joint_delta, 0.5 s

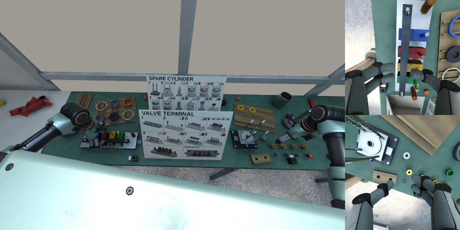R joints 8 42 87 42 -96 55, 449 -482 135, 0 1 -100, 55 -83 -1, 36, tips 0 -27 145, 12 27 147, -12 26 147. L joints -25 55 116 49 -83 -150, 313 408 113, -2 0 -100, 99 15 -2, 28, tips 0 23 130, 12 -22 131, -12 -22 131. Torso joints 893. Base. Camera 118 11 788, 50 8 -86, 17 -99 0

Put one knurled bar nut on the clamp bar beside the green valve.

R620366266348592186499t500500501i500500500m500500500 L497502501501503502501t500500500i500499500m500499500 B500500500
